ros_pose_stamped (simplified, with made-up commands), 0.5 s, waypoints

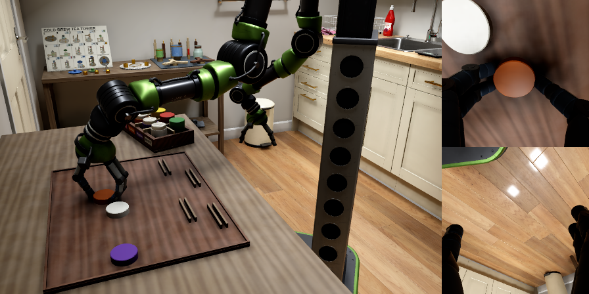R 246 -268 661, -2 -16 -99, 100 -1 -2, 126, tips 0 -75 146, 12 74 147, -12 74 147. L 390 617 845, -3 -1 -100, 97 22 -3, 44, tips 0 30 144, 12 -30 146, -12 -30 146. Base. Camera -155 1281 1308, 32 -86 -39, -94 -35 0
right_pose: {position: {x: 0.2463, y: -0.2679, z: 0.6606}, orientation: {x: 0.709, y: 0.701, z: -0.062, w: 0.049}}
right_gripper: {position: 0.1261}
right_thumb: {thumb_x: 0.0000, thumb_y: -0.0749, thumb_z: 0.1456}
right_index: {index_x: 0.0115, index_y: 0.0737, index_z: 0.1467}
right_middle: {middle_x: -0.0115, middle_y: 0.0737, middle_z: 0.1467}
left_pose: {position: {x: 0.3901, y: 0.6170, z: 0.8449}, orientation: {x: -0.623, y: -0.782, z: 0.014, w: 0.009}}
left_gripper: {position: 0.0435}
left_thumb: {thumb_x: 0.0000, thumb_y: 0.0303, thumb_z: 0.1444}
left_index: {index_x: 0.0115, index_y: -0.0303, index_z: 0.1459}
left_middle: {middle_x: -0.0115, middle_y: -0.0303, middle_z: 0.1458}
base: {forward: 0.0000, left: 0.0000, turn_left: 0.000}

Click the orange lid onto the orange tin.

right_pose: {position: {x: 0.2461, y: -0.2678, z: 0.6607}, orientation: {x: 0.709, y: 0.701, z: -0.062, w: 0.049}}
right_index: {index_x: 0.0115, index_y: 0.0736, index_z: 0.1468}
right_middle: {middle_x: -0.0115, middle_y: 0.0736, middle_z: 0.1468}
left_pose: {position: {x: 0.3922, y: 0.6110, z: 0.8747}, orientation: {x: -0.630, y: -0.776, z: 0.012, w: 0.008}}
left_gripper: {position: 0.0258}
left_thumb: {thumb_x: 0.0000, thumb_y: -0.0030, thumb_z: 0.1313}
left_index: {index_x: 0.0115, index_y: -0.0008, index_z: 0.1368}
left_middle: {middle_x: -0.0115, middle_y: -0.0017, middle_z: 0.1367}
